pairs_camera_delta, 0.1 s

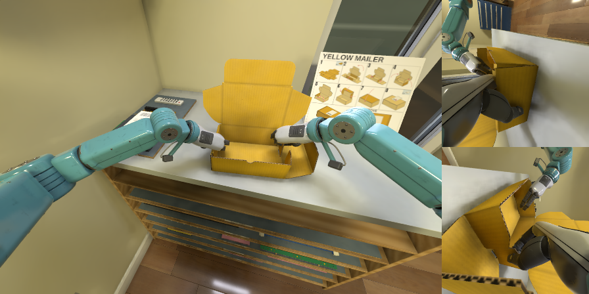R 211 -13 571, 16 20 97, -96 -19 20, 0, tips 14 41 123, 18 53 125, 5 54 125. L -18 -8 598, 10 6 99, -98 -18 11, 3, tips 15 -42 123, 20 -61 125, 4 -60 125. Base. Head 14 43. Camera 1315, 0 -73 -68

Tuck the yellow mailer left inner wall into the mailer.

R: position x=-1 y=+7 z=+4 rotation rx=-0.2 ry=+0.0 rz=+0.0 thumb thumb_x=+6 thumb_y=+25 thumb_z=-12 index index_x=+2 index_y=-16 index_z=-7 middle middle_x=+0 middle_y=-9 middle_z=-5 | L: position x=-1 y=+3 z=+3 rotation rx=+0.1 ry=-0.2 rz=+0.2 grip=-3 thumb thumb_x=+3 thumb_y=-23 thumb_z=-11 index index_x=+0 index_y=+15 index_z=-6 middle middle_x=+1 middle_y=+9 middle_z=-4 | base forward=+0 left=+0 turn_left=+0.0
